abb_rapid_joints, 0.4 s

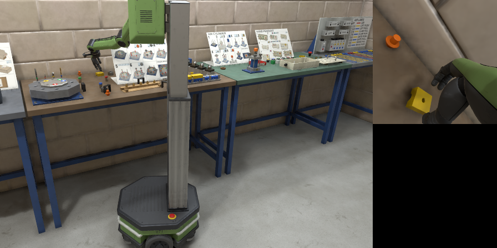R joints 25 44 43 -62 41, 422 -681 912, -31 -14 -94, 42 -91 0, 57, tips 15 11 124, 24 83 125, 6 83 126, -10 40 66. Torso joints 838. Base. Camera 0 1575 1472, -9 -91 -41, -100 9 3
MoveAbsJ [25.3,44.2,43.4,-61.9,41.4], vmax, fine, tool0;
g_MoveTo 57.4;
Set_thumb [14.6,10.5,124.2];
Set_index [24.0,82.7,125.3];
Set_middle [6.0,83.2,125.5];
Set_ring [-10.0,40.5,66.1];
Set_torso [838.0];
Set_base [0.0,0.0,0.0];

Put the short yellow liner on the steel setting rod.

MoveAbsJ [27.4,42.6,35.0,-53.7,42.4], vmax, fine, tool0;
g_MoveTo 51.1;
Set_thumb [14.6,15.5,124.2];
Set_index [24.0,78.7,125.3];
Set_middle [6.0,79.1,125.5];
Set_ring [-9.9,40.5,65.6];
Set_base [-0.1,0.0,0.0];
